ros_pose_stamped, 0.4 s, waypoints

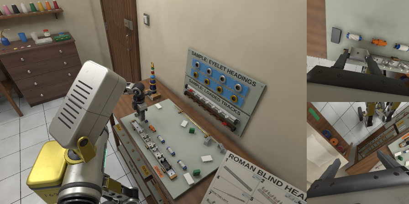R 270 -300 315, 0 0 -100, 0 100 0, 110. L 253 416 107, 0 1 -100, 42 -91 -1, 55. Base. Camera 259 -367 862, 8 77 -64, 99 -11 -1
right_pose: {position: {x: 0.2699, y: -0.2995, z: 0.3151}, orientation: {x: 0.000, y: -1.000, z: 0.000, w: 0.000}}
right_gripper: {position: 0.1100}
left_pose: {position: {x: 0.2534, y: 0.4159, z: 0.1074}, orientation: {x: -0.977, y: -0.213, z: -0.002, w: 0.004}}
left_gripper: {position: 0.0553}
base: {forward: 0.0000, left: 0.0000, turn_left: 0.000}

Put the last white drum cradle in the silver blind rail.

right_pose: {position: {x: 0.2700, y: -0.2995, z: 0.3149}, orientation: {x: 0.000, y: -1.000, z: 0.000, w: 0.000}}
left_pose: {position: {x: 0.2259, y: 0.3833, z: 0.0813}, orientation: {x: -0.976, y: -0.219, z: 0.001, w: 0.002}}
left_gripper: {position: 0.0505}
base: {forward: -0.0002, left: 0.0000, turn_left: 0.000}
